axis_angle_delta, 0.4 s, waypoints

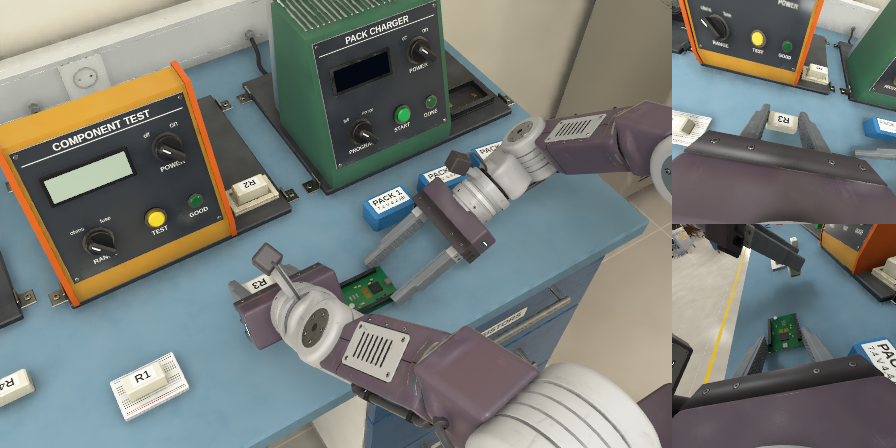R 458 59 19, 0 86 -52, 100 0 0, 59. L 510 227 69, 78 1 -62, 0 -100 0, 49. Camera 48 388 793, 53 -32 -78, -51 -86 0

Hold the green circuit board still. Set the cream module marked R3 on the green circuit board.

right position: 0.0 0.0 0.0; rotation: 0.65 -0.53 -0.53 0.1; gripper: 4.9
left position: -2.7 -8.7 -0.2; rotation: -0.13 0.98 -0.16 4.2; gripper: 3.9
